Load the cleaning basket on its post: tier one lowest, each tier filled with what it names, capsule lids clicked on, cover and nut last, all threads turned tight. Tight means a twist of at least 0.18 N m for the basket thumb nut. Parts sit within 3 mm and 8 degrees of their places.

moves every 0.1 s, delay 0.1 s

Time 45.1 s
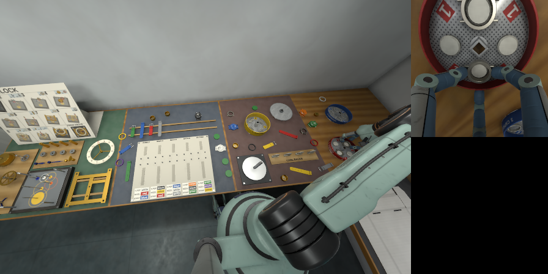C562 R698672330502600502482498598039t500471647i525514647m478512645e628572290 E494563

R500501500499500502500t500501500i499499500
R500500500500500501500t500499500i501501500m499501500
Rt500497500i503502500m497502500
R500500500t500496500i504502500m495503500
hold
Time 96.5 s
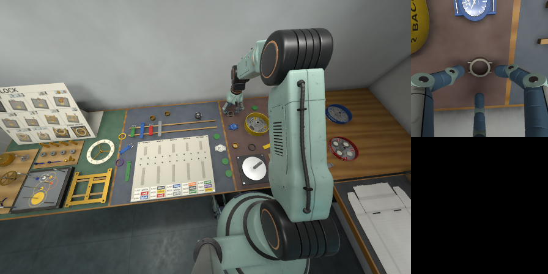C562 R539667382500600500412500547054t500465647i530517646m470518646e545545319 E494563

R499514504
R500511502
R500509501
R500506500
R500504500
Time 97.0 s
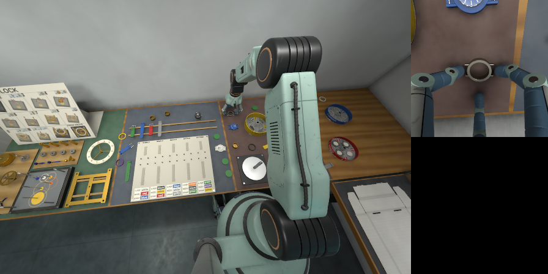C562 R539673384500600500413500548054t500465647i530517646m470518646e545550322 E494563

hold
Rt500506500i496498500m504498500
hold
Rm504498500
Rt500504499i496498500m504498500
Ri498499499m502499499
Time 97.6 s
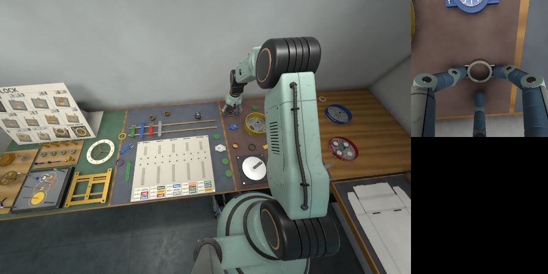C562 R539673384500600500413500548046t500469647i527516646m473516646e544550322 E494563

Rt500504499i496498499m504498499
Rt500504499
hold
Ri497497499
hold
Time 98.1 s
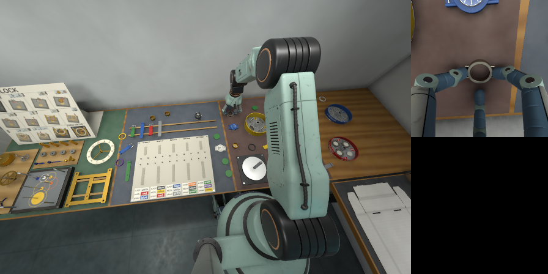C562 R539673384500600500413500548040t500471646i525516646m478513645e545550322 E494563

hold
R500493500
R502485499
R508480496500503500500
R517478492500506500500
R530478486500511500500
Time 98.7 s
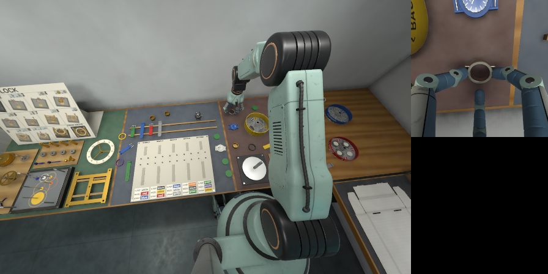C562 R541667383500600500414500551040t500472646i525516646m478513645e546547320 E494563

R540480481500515500500
R547486478500518500500
R551492477500520500500
R553497476499522500500
R555499475499524500500i498496500
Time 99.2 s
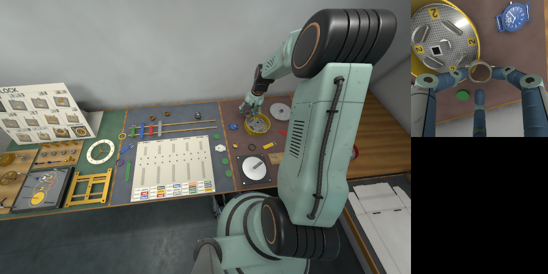C562 R565659372500600501434499575040t500472646i525516646m478513645e556535312 E494563

R554500475500526500500
R554500475500527500500
R554500475499527500500
R554499475499528499500
R554499475500528499500
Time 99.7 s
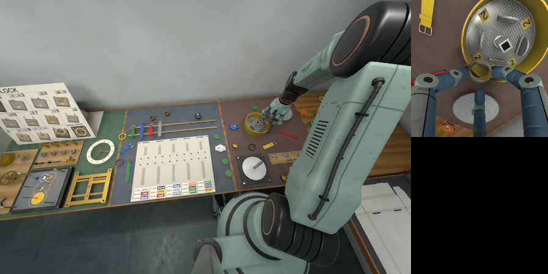C562 R594659358499600500478500598040t500472646i526515647m478513645e571532306 E494563

R554500475500529499500
R553500475500529500500
R554500475500529500500
R554501475500529500500
R553502475499529499500
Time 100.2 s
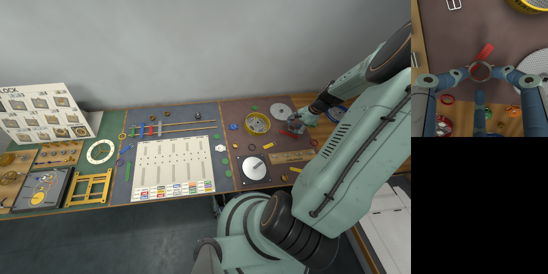C562 R624659345499600501533500594040t500472646i526515647m478513645e585532300 E494563

R553502475499528499500
R554502475500527500500i497496498
R555502474500527500500
R554502474500526499500
R553502475500525499500
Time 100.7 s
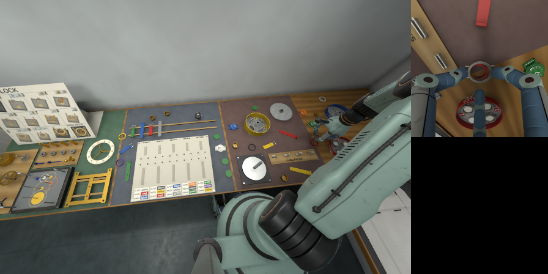C562 R653660331499600500576501565040t500472646i525515646m478513645e601537295 E494563

R553502476500523499500
R554504475500522499500
R553505475500520500500
R551507475500518500500
R547508478500515499500
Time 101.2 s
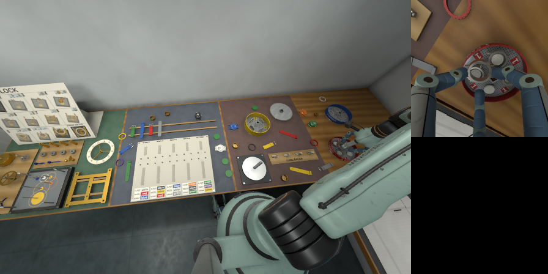C562 R682662318499600500596501528040t500472646i525515646m478513645e618548287 E494563

R537509482500509499500
R525508488
R513505494
R504501498500500499500
hold
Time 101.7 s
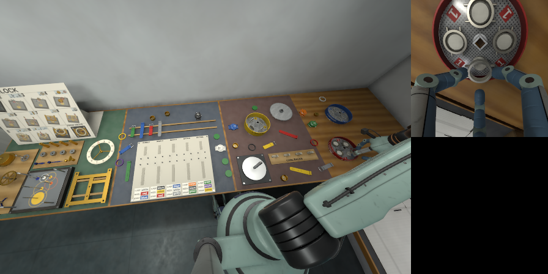C562 R697666311500600500598500518040t500472646i525515646m478513645e628559282 E494563

hold
R499504503496501497500
R498507504493501495500
R498508503493501495500
R498507502495501496500
